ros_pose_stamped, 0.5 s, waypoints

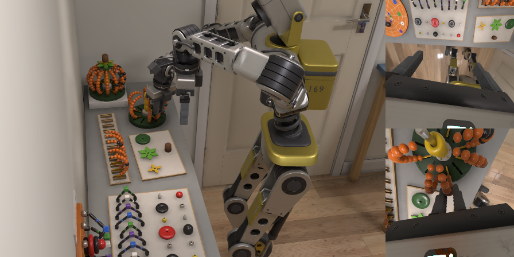R 417 -232 81, 9 -11 -99, -77 -64 0, 14. L 336 224 408, 0 0 -100, 0 -100 0, 110. Base. Camera 373 1330 1160, -5 -80 -60, -100 2 5
right_pose: {position: {x: 0.4171, y: -0.2320, z: 0.0814}, orientation: {x: 0.904, y: -0.421, z: 0.062, w: 0.030}}
right_gripper: {position: 0.0143}
left_pose: {position: {x: 0.3359, y: 0.2245, z: 0.4078}, orientation: {x: -1.000, y: -0.001, z: -0.001, w: 0.000}}
left_gripper: {position: 0.1100}
base: {forward: 0.0000, left: 0.0000, turn_left: 0.000}

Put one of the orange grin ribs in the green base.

right_pose: {position: {x: 0.4171, y: -0.2323, z: 0.0783}, orientation: {x: 0.904, y: -0.421, z: 0.063, w: 0.029}}
right_gripper: {position: 0.0293}
left_pose: {position: {x: 0.3360, y: 0.2245, z: 0.4078}, orientation: {x: -1.000, y: -0.001, z: 0.000, w: 0.000}}
